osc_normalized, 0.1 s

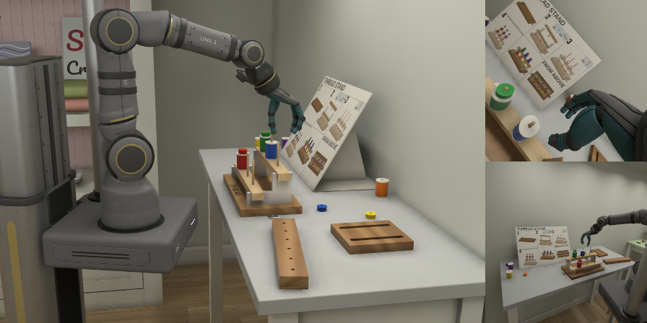R 390 226 184, -3 3 -100, 91 41 -1, 40, tips 13 13 105, 20 66 106, 5 65 105. Base. Camera 455 -1139 465, -12 96 -26, 99 12 0

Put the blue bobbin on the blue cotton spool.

[0.101, -0.077, -0.095, -0.008, -0.006, 0.099, 0.02, 0.000, 0.000, 0.000, 0.000, 0.000, 0.000, 0.000, 0.000, 0.000, 0.000, 0.000, 0.000]
